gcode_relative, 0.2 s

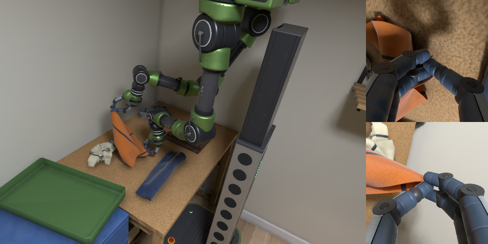R 554 197 303, 66 39 -65, 56 33 76, 0, tips 0 0 144, 12 4 146, -12 1 146. L 393 108 58, 39 3 -92, -92 8 -39, 0, tips 0 4 145, 12 -5 148, -12 0 145. Base. Camera -218 998 939, 37 -77 -52, -86 -50 13

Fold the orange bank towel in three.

T1 G91 G1 X19.1 Y1.4 Z-8.6 A-0.3 B0.6 C1.0 S0.4
T2 G91 G1 X-1.8 Y7.9 Z8.1 A-0.9 B-2.8 C-2.1 S0.0
